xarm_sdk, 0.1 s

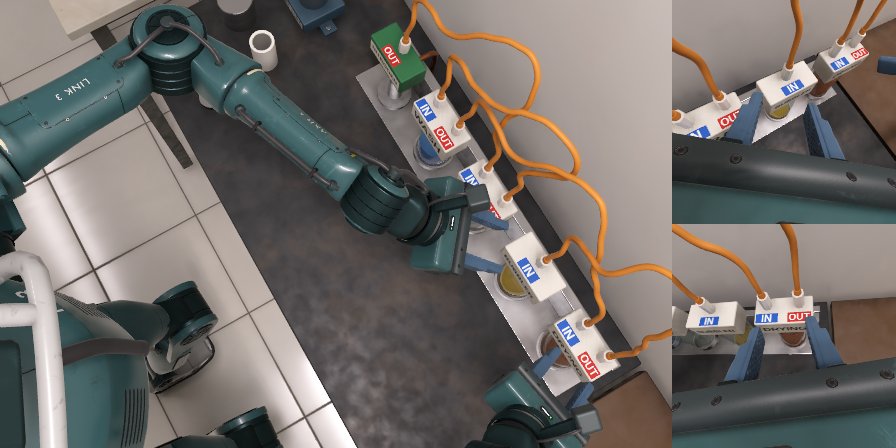R 576 -268 216, 77 14 -63, 17 -98 -1, 46. L 585 -87 218, 60 -49 -64, -65 -76 -3, 46. Base. Camera 320 -148 1140, 11 20 -97, 87 -50 0
right.set_servo_cartesian([575.8, -267.9, 216.2, -179.4, -51.2, 9.6])
right.set_gripper_position(353)
left.set_servo_cartesian([584.8, -87.0, 218.1, -176.9, -50.5, -43.0])
left.set_gripper_position(353)
base.move(0.0, 0.0, 0.0)

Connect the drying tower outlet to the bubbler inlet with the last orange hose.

right.set_servo_cartesian([550.1, -243.1, 237.3, -179.8, -51.1, 9.9])
right.set_gripper_position(376)
left.set_servo_cartesian([559.1, -61.4, 238.4, -177.6, -50.4, -42.1])
left.set_gripper_position(376)
